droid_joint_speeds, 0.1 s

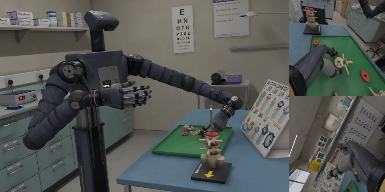R joints 16 41 2 115 -105 33 -101, 578 -236 353, 36 92 17, 93 -35 -9, 96, tips 15 -12 123, 21 106 124, 4 106 125, -13 107 122, -28 104 102. L joints 59 41 -68 51 125 -92 -49, 502 249 46, -66 -28 -70, -40 92 0, 39, tips 15 -20 124, 24 -74 126, 6 -73 125, -10 -41 57, -22 -41 52. Torso joints 742. Camera 1306 -936 492, -70 69 -17, 71 70 -7

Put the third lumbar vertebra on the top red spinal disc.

[0.00, 0.00, 0.00, 0.00, -0.01, 0.00, 0.01, 0.00, 0.000, 0.000, 0.000, 0.000, 0.000, 0.000, 0.000, 0.000, 0.000, 0.000, 0.000, 0.000, 0.000, 0.000, 0.000, 0.13, 0.07, 0.09, 0.09, 0.31, 0.10, 0.67, 0.75, 0.000, 0.000, 0.000, 0.000, 0.000, 0.000, 0.000, 0.000, 0.000, 0.000, 0.000, 0.000, -0.003, -0.008, -0.017, -0.002]
